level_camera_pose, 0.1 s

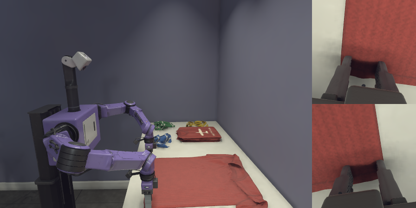R -56 641 836, 1 100 0, -3 0 -100, 40. L -62 641 1255, 1 100 0, -2 0 -100, 40. Base. Camera 1456, -1 21 98, 100 3 0
R486660459501600500497500400040 L485660564501600500498500400040 B500500500

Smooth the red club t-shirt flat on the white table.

R479661460500600500497500400040 L479661565500600500498500400040
